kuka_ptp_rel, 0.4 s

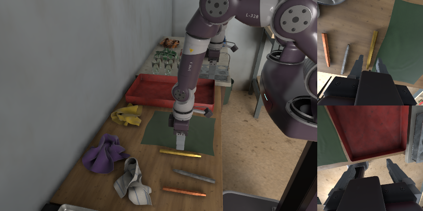R joints 24 5 51 103 0 21 -24, 330 -311 951, 0 0 -100, 0 -100 0, 94. L joints -12 42 30 98 0 10 17, 407 116 850, 1 0 -100, 9 -100 0, 40. Torso joints 776. Base. Camera 319 734 1419, 22 -81 -55, -97 -26 -2

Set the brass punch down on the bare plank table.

L: PTP_REL {A1 -0.34, A2 6.44, A3 0.81, A4 -4.87, A5 -0.09, A6 -2.31, A7 -0.07}
L: GRIP(32.2)
